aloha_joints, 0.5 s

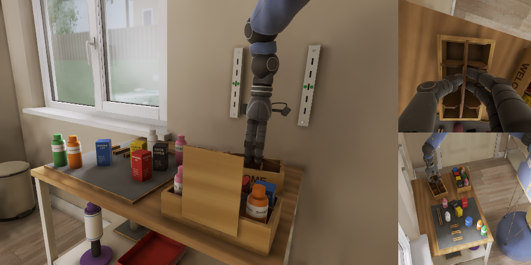R joints 107 42 -125 92 -68 14 -54, 808 -360 80, -6 1 -100, -98 -21 6, 1, tips 0 -13 177, 15 11 177, -15 11 179. Torso joints 632. Base. Camera 178 -525 300, 85 48 -24, 50 -87 4
[1.859, 0.731, -2.176, 1.601, -1.194, 0.245, -0.943, 0.01, 0.000, -0.013, 0.177, 0.015, 0.011, 0.177, -0.015, 0.011, 0.179, 0.632, 0.000, 0.000, 0.000]

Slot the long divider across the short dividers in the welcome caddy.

[1.920, 0.731, -2.135, 1.665, -1.255, 0.264, -0.898, 0.26, 0.000, -0.034, 0.177, 0.015, 0.034, 0.178, -0.015, 0.033, 0.179, 0.632, 0.000, 0.000, 0.000]
